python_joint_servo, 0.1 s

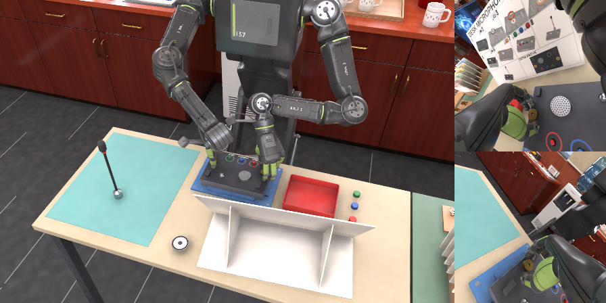R joints 76 1 -102 55 104 -104 -149, 431 -40 863, 0 -1 -100, -91 -42 0, 30, tips 16 24 124, 24 69 125, 7 68 125, -10 42 57, -22 41 52. L joints 37 28 -64 115 8 -109 94, 430 138 861, 0 0 -100, -82 -58 0, 30, tips 14 -24 124, 25 -68 125, 5 -69 125, -10 -42 57, -22 -41 51. Torso joints 472. Base. Camera 1281 319 1789, -68 -24 -69, -32 95 -2
right.servo_j([1.332, 0.011, -1.786, 0.966, 1.818, -1.820, -2.592])
right.gripper.move(0.030)
right.move_thumb(0.016, 0.024, 0.124)
right.move_index(0.024, 0.069, 0.125)
right.move_middle(0.007, 0.068, 0.125)
right.move_ring(-0.010, 0.042, 0.057)
right.move_little(-0.022, 0.041, 0.052)
left.servo_j([0.649, 0.497, -1.116, 1.999, 0.148, -1.909, 1.647])
left.gripper.move(0.030)
left.move_thumb(0.014, -0.024, 0.124)
left.move_index(0.025, -0.068, 0.125)
left.move_middle(0.005, -0.069, 0.125)
left.move_ring(-0.010, -0.042, 0.057)
left.move_little(-0.022, -0.041, 0.051)
torso.move(0.472)
base.move(0.000, 0.000, 0.000)

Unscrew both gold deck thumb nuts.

right.servo_j([1.331, 0.013, -1.785, 0.971, 1.819, -1.816, -2.587])
right.gripper.move(0.033)
right.move_thumb(0.015, 0.023, 0.124)
right.move_index(0.023, 0.070, 0.126)
right.move_middle(0.007, 0.071, 0.125)
right.move_ring(-0.010, 0.041, 0.061)
right.move_little(-0.021, 0.040, 0.055)
left.servo_j([0.649, 0.497, -1.117, 1.999, 0.148, -1.911, 1.645])
left.gripper.move(0.032)
left.move_thumb(0.015, -0.024, 0.124)
left.move_index(0.024, -0.069, 0.125)
left.move_middle(0.006, -0.070, 0.125)
left.move_ring(-0.010, -0.041, 0.061)
left.move_little(-0.021, -0.040, 0.054)
